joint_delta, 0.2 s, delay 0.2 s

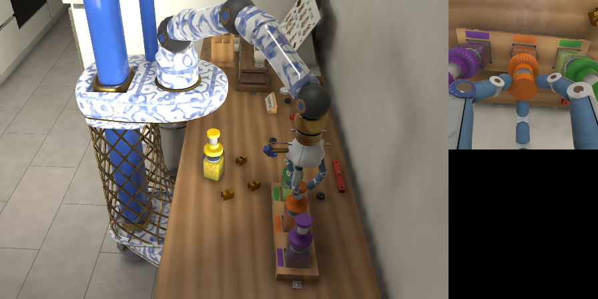R joints 44 57 -15 55 13 69 -124, 448 -476 182, 0 0 -100, 40 92 0, 35, tips 0 -25 146, 21 15 147, -22 12 146. Torso joints 580. Base. Camera 303 -1280 943, -5 77 -63, 100 7 1

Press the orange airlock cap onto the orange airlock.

R500489500500498510501523t500486500i513506499m488507500 B500500500
